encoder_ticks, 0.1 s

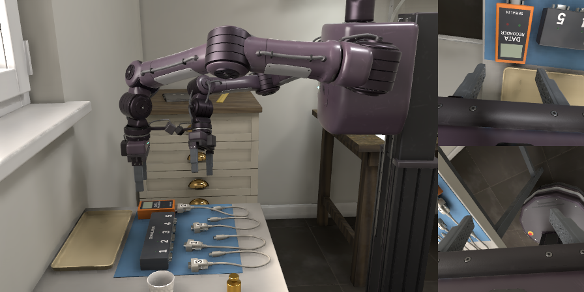R joints 58 42 -64 90 -78 -1 145, 487 -111 52, -6 45 -89, -27 -87 -41, 110. L joints 99 8 -119 52 -73 23 -35, 623 113 103, 0 0 -100, -17 99 0, 72. Torso joints 678. Base. Camera 315 1088 505, 9 -95 -29, -100 -9 -1
2712,2528,1317,3071,1161,2039,3697,110,3170,2141,699,2640,1220,2311,1649,72,678,0,0,2048

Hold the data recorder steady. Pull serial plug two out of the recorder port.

2795,2424,1227,3061,1167,1994,3748,110,3170,2142,700,2641,1219,2311,1649,72,677,0,0,2048
